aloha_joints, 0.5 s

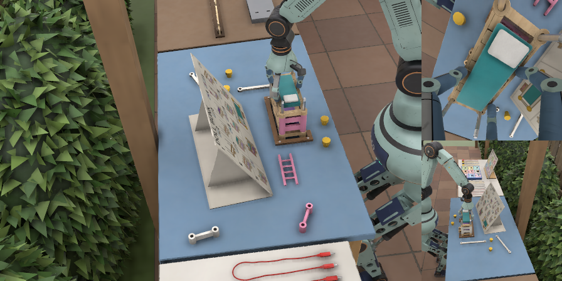R joints 26 7 123 4 41 -30, 317 -168 135, -3 -2 -100, 100 3 -3, 90, tips 0 -54 147, 46 26 147, -45 26 147. Torso joints 196. Base. Camera 548 1048 1164, 1 -70 -71, -99 8 -10
[0.447, 0.130, 2.149, 0.068, 0.714, -0.518, 0.63, 0.000, -0.054, 0.147, 0.046, 0.026, 0.147, -0.045, 0.026, 0.147, 0.196, 0.000, 0.000, 0.000]

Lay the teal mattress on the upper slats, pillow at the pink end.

[0.446, 0.108, 2.143, 0.056, 0.744, -0.507, 0.67, 0.000, -0.053, 0.147, 0.052, 0.030, 0.147, -0.046, 0.027, 0.147, 0.196, 0.000, 0.000, 0.000]
